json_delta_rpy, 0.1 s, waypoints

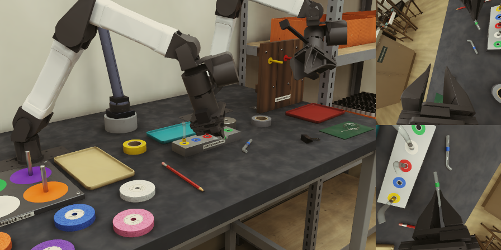R 358 92 63, 10 32 -94, 77 57 28, 7. L 404 342 192, 49 -63 -60, -80 -5 -60, 34. Camera 1050 -548 417, -75 58 -33, 61 79 -1

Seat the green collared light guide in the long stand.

{"right": {"position": {"x": -22.8, "y": 54.7, "z": 17.8}, "rotation": {"roll": -16.1, "pitch": -18.5, "yaw": 23.1}, "grip": 0.00}, "left": {"position": {"x": -0.3, "y": -0.3, "z": -0.7}, "rotation": {"roll": -0.2, "pitch": 0.4, "yaw": -0.1}}}
